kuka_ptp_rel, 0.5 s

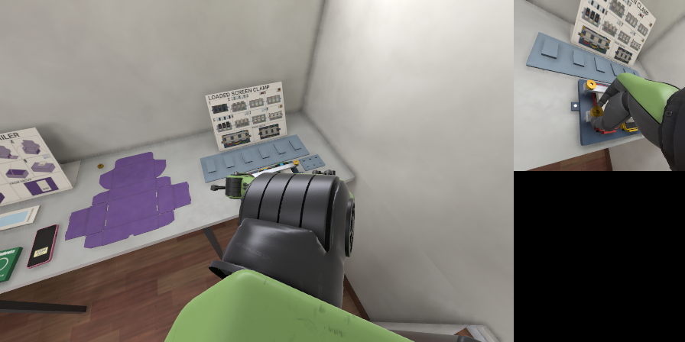R joints -23 40 104 -80 96, 305 -463 76, 0 0 -100, 19 -98 0, 11, tips 15 29 124, 15 65 125, 7 45 63, -10 43 56. Torso joints 858. Base. Head -68 53. Camera 78 -70 806, 23 -56 -79, -93 -37 0

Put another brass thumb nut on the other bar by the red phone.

PTP_REL {A1 0.06, A2 -0.12, A3 -0.24, A4 0.20, A5 -0.09}
GRIP(0.0)
SET_torso({t1 -2.0})
